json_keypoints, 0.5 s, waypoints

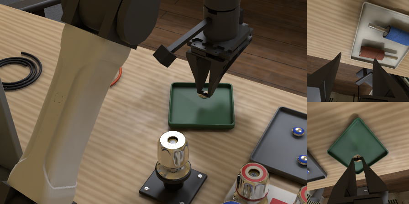R 465 -305 38, 1 -1 -100, 2 100 -1, 19. L 398 293 111, -1 -4 -100, -15 99 -3, 75. Camera -114 -640 594, 60 46 -66, 58 -81 -4
{"right": {"points": [463.8, -304.2, 157.9, 464.7, -324.8, 38.1, 465.5, -286.1, 37.7]}, "left": {"points": [399.6, 296.8, 230.8, 391.3, 339.5, 109.3, 405.5, 245.6, 112.5]}}

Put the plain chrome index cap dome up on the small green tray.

{"right": {"points": [461.0, -303.7, 139.9, 462.0, -321.8, 20.1, 462.7, -288.2, 19.8]}, "left": {"points": [399.6, 296.8, 230.8, 391.3, 339.4, 109.3, 405.5, 245.6, 112.5]}}
